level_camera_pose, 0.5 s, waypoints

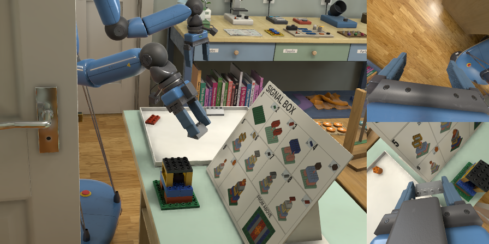R 80 539 1186, 60 75 -30, -45 0 -89, 62. L 101 592 1967, 14 99 0, -70 10 -71, 94. Base. Camera 673, 3 41 91, 100 -7 0
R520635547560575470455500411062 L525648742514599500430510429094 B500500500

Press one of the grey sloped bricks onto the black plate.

R510632517528574439409500458052
